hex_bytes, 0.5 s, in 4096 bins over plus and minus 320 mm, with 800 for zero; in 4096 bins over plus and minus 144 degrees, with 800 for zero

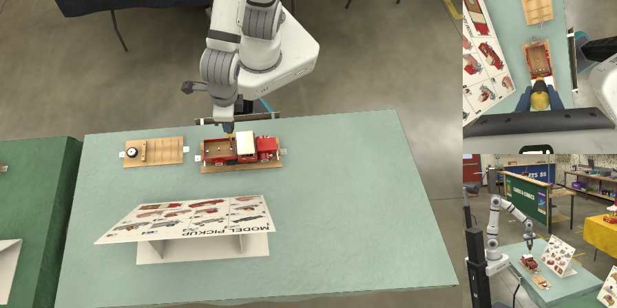R -49 653 380, 0 100 -1, 7 1 100, 31. Base. Camera 892, -5 92 40, 100 6 0

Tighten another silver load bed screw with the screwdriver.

800805844803808A09CD5800800800
